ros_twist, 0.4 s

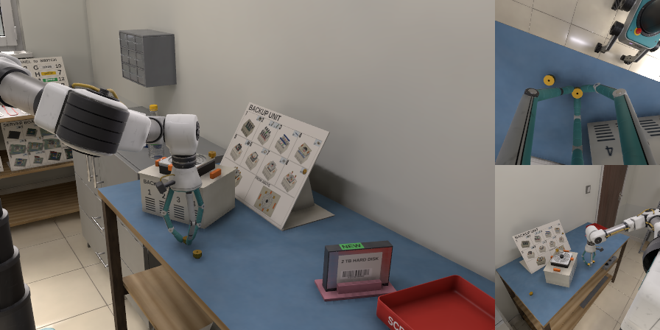R 439 -333 843, 0 0 -100, 17 99 0, 16, tips 0 -14 199, 13 6 199, -12 7 199. Base. Camera -35 -1371 1463, 50 79 -35, 85 -53 1

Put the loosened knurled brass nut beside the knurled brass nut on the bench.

twist: {linear: {x: 0.001, y: 0.000, z: -0.014}, angular: {x: 0.02, y: -0.01, z: 0.00}}
gripper: {position: 0.001}
thumb: {thumb_x: 0.000, thumb_y: 0.000, thumb_z: 0.000}
index: {index_x: 0.000, index_y: 0.000, index_z: 0.000}
middle: {middle_x: 0.000, middle_y: 0.000, middle_z: 0.000}
cmd_vel: {linear: {x: 0.000, y: 0.000}, angular: {z: 0.000}}
